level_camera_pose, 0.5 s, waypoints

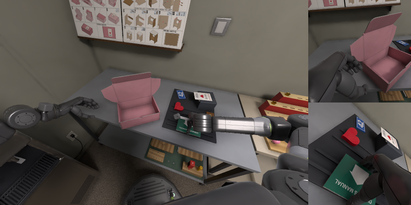R 218 555 329, 0 100 0, 32 0 95, 95, tips 15 -10 124, 21 100 125, 3 101 125, -12 100 122, -27 92 108. L -297 409 320, 57 81 12, -4 17 -98, 41, tips 15 -19 124, 21 -75 125, 4 -75 125, -13 -75 121, -28 -77 109. Base. Head -12 44. Camera 1381, 1 73 68, 100 -1 0
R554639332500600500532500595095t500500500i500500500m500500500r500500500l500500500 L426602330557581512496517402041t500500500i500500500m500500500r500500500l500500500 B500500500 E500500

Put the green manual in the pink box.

R554627341500600500532500595080t500525503i500486502m500493500r500497501l499504498
